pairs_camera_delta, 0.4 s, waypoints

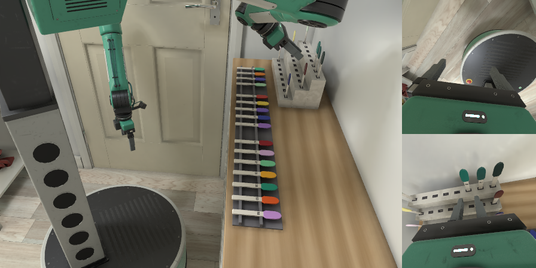R 309 -258 1022, 78 54 33, -10 62 -78, 27. L -317 25 1393, -1 78 62, 47 55 -69, 110. Camera 1412, 1 -78 -62

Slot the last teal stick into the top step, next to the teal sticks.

R: position x=-87 y=+14 z=-24 rotation rx=+1.1 ry=-8.9 rz=+11.2 | L: position x=+0 y=+0 z=+0 rotation rx=+0.0 ry=-0.2 rz=-0.1
